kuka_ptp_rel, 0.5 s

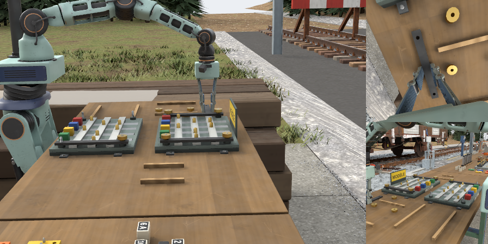R joints -15 77 -38 49 42 64 74, 702 3 22, 1 -1 -100, -100 0 -1, 24. Torso joints 440. Base. Camera 574 -1971 439, 1 97 -24, 100 -2 -2

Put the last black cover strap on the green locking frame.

PTP_REL {A1 -0.47, A2 -2.46, A3 -0.31, A4 1.43, A5 -0.67, A6 1.12, A7 -0.20}
GRIP(13.7)
